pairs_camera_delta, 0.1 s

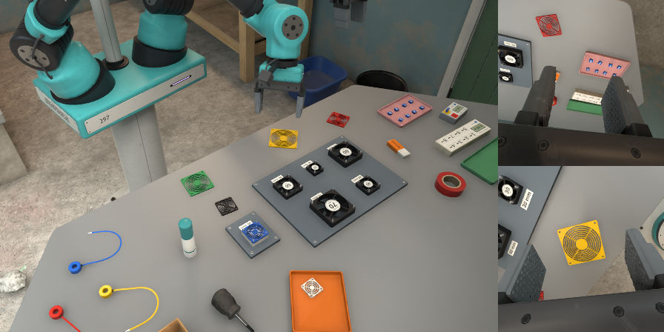R 71 -135 994, -4 90 43, -97 -13 19, 84. L 251 -363 1049, 11 80 59, 76 -45 47, 50. Camera 1562, 0 -71 -70

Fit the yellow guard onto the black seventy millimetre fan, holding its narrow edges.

R: position x=+13 y=+13 z=+21 rotation rx=+0.0 ry=-4.5 rz=-1.7 | L: position x=+0 y=+0 z=+0
